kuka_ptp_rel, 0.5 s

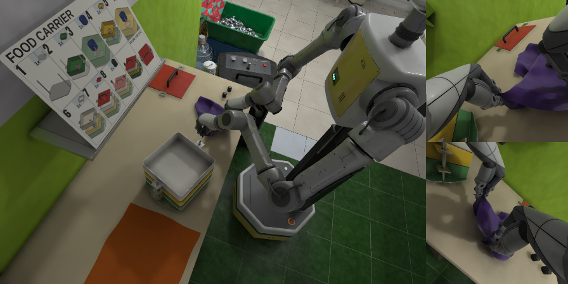R joints 14 24 -62 118 -13 -92 74, 456 -78 873, 0 0 -100, 99 -11 0, 0, tips 16 36 135, 25 50 134, 8 55 136, -11 51 132. L joints 28 25 -58 104 12 -63 41, 573 14 878, 4 -3 -100, -86 51 -5, 0, tips 17 -41 136, 24 -53 135, 6 -52 135, -11 -51 131. Torso joints 863. Base. Camera 616 692 1817, -7 -55 -83, -99 -7 14

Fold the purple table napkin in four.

R: PTP_REL {A1 1.77, A2 -1.11, A3 2.59, A4 5.39, A5 0.12, A6 -8.44, A7 -1.25}
R: GRIP(0.1)
R: SET_thumb({thumb_x -0.1, thumb_y 0.9, thumb_z -0.5})
L: PTP_REL {A1 3.36, A2 1.82, A3 1.51, A4 4.76, A5 4.89, A6 -3.44, A7 -2.06}
